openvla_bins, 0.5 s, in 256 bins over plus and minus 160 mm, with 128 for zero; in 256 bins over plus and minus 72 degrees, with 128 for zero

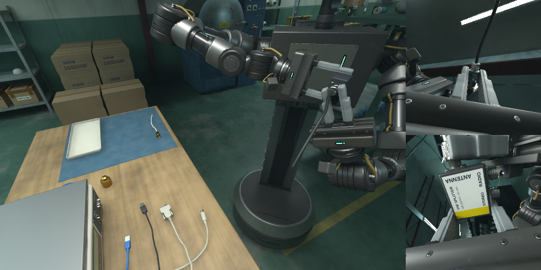R 325 -118 452, 77 41 -50, -9 84 54, 55. L 269 -87 391, -38 -87 -31, 69 -5 -72, 17. Camera 513, -3 -82 -57

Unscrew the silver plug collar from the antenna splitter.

128 128 128 128 128 128 104 128 126 125 67 162 67 1
